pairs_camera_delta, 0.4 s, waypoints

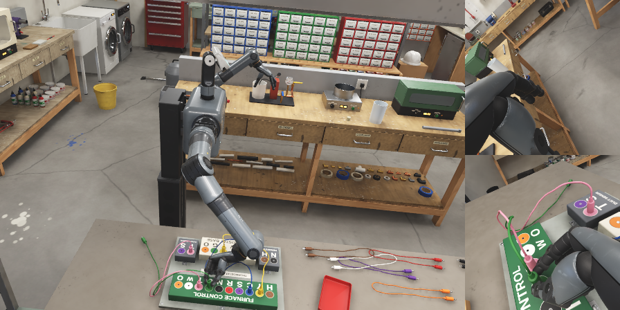R -82 468 1338, -39 89 -23, -75 -16 64, 1, tips 15 34 124, 24 58 126, 6 45 64, -14 43 56. L 202 -434 2279, -8 84 53, -99 -11 3, 96, tips 17 13 122, 29 -106 123, 6 -107 125, -18 -107 121. Base. Camera 1185, 8 -84 -53

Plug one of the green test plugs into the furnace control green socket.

R: position x=+0 y=+5 z=+3 rotation rx=+0.3 ry=+0.0 rz=+0.1 grip=-1 thumb thumb_x=+3 thumb_y=+17 thumb_z=-6 index index_x=-1 index_y=-16 index_z=-7 middle middle_x=+0 middle_y=+0 middle_z=+0 ring ring_x=+0 ring_y=-1 ring_z=+1 | L: position x=+0 y=+0 z=+0 | base forward=+0 left=+0 turn_left=+0.0
